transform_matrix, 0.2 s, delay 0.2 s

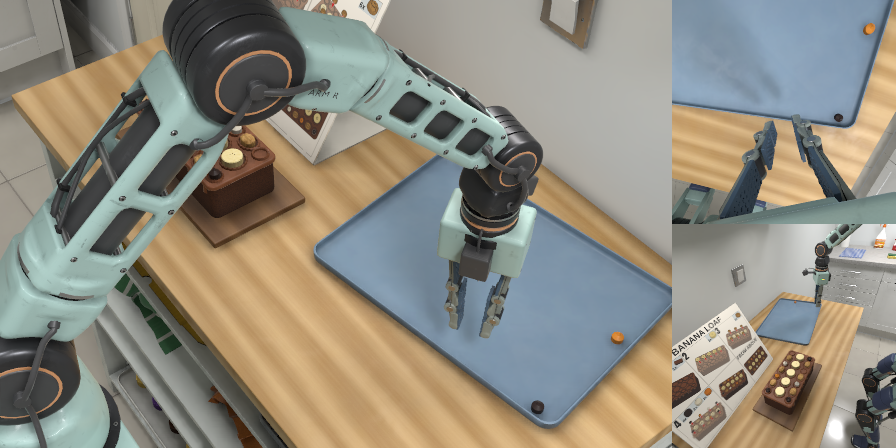R 530 -102 99, 2 2 -100, 54 -84 -1, 26. Base. Camera -61 -625 1066, 41 56 -72, 81 -59 0
matrix: 0.840 0.543 0.017 0.530 0.543 -0.840 0.017 -0.102 0.024 -0.005 -1.000 0.099; gripper: 0.026
base: 0.000 0.000 0.000

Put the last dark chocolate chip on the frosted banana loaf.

matrix: 0.872 0.489 0.008 0.554 0.489 -0.872 -0.001 -0.186 0.007 0.004 -1.000 0.080
